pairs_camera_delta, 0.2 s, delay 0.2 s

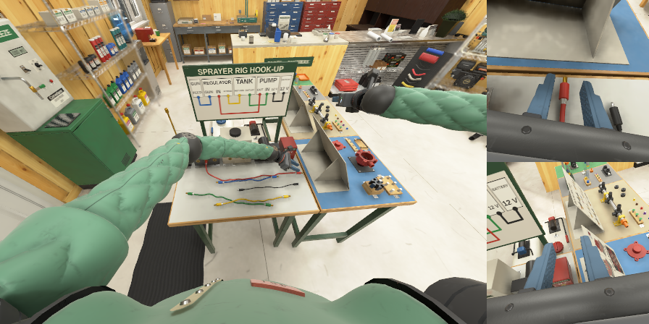R 411 -267 691, -2 -38 93, 100 -2 2, 34. L 333 34 1004, 85 42 33, -11 74 -66, 34. Base. Head -1 48. Camera 835, 0 -66 -75

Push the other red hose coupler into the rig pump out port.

R: position x=+0 y=+0 z=+0 | L: position x=+7 y=+16 z=+16 rotation rx=-0.1 ry=-1.8 rz=-1.9 | base forward=+0 left=+0 turn_left=+0.0
